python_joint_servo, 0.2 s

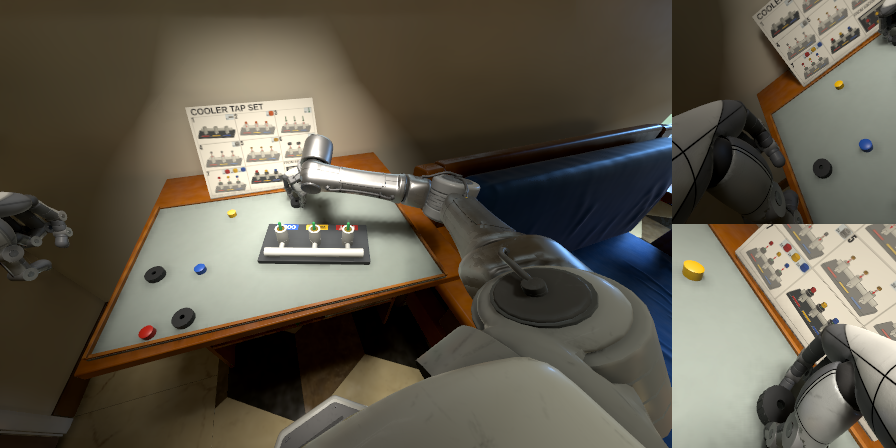R joints 52 52 -50 104 47 -69 44, 719 -217 26, 0 0 -100, 97 26 0, 21, tips 14 25 134, 17 77 135, 7 47 70, -11 44 62. L joints 79 85 -56 120 -95 71 -137, 527 237 226, 0 0 -100, -97 26 0, 15, tips 16 -28 122, 18 -73 123, 7 -47 80, -11 -44 71. Torso joints 625. Base. Camera 127 -40 507, 62 -35 -70, -49 -87 0
right.servo_j([0.899, 0.901, -0.875, 1.817, 0.821, -1.199, 0.770])
right.gripper.move(0.021)
right.move_thumb(0.014, 0.025, 0.134)
right.move_index(0.017, 0.077, 0.135)
right.move_middle(0.007, 0.047, 0.070)
right.move_ring(-0.011, 0.044, 0.062)
left.servo_j([1.375, 1.484, -0.971, 2.092, -1.664, 1.233, -2.398])
left.gripper.move(0.015)
left.move_thumb(0.016, -0.028, 0.122)
left.move_index(0.018, -0.073, 0.123)
left.move_middle(0.007, -0.047, 0.080)
left.move_ring(-0.011, -0.044, 0.071)
torso.move(0.625)
base.move(0.000, 0.000, 0.000)

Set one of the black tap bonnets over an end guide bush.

right.servo_j([0.919, 0.927, -0.860, 1.864, 0.878, -1.213, 0.730])
right.gripper.move(0.006)
right.move_thumb(0.015, 0.042, 0.130)
right.move_index(0.019, 0.061, 0.131)
right.move_middle(0.007, 0.048, 0.068)
right.move_ring(-0.011, 0.045, 0.061)
left.servo_j([1.375, 1.485, -0.971, 2.093, -1.664, 1.233, -2.397])
left.gripper.move(0.016)
left.move_index(0.017, -0.072, 0.123)
left.move_middle(0.006, -0.047, 0.080)
